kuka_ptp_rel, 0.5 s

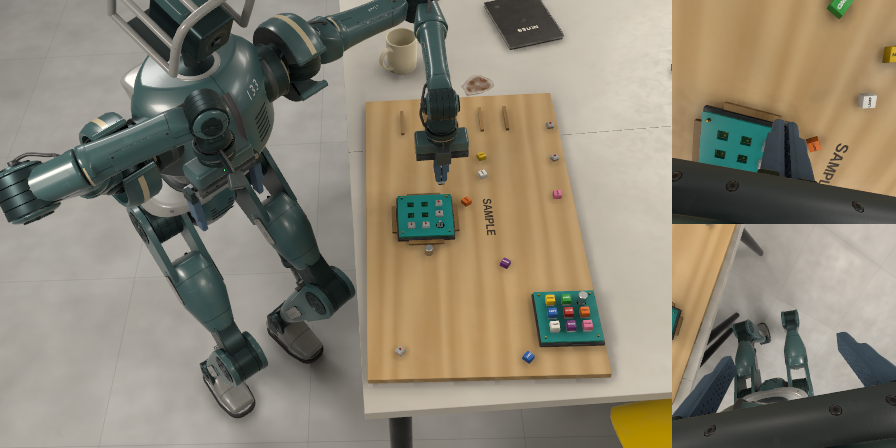R joints 142 41 -101 112 -46 98 -110, 322 -144 374, 0 0 -100, 0 -100 0, 110. L joints 86 86 -97 124 -97 81 0, 335 367 72, 0 1 -100, 64 77 1, 3. Torso joints 311. Base. Camera 1239 -591 1450, -53 38 -76, 66 75 -8

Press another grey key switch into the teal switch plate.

R: PTP_REL {A1 0.06, A2 -0.01, A3 0.04, A4 -0.07, A5 0.06, A6 0.08, A7 -0.01}
L: PTP_REL {A1 3.44, A2 -9.07, A3 -6.34, A4 2.13, A5 -2.05, A6 -1.94, A7 8.70}
L: GRIP(0.2)
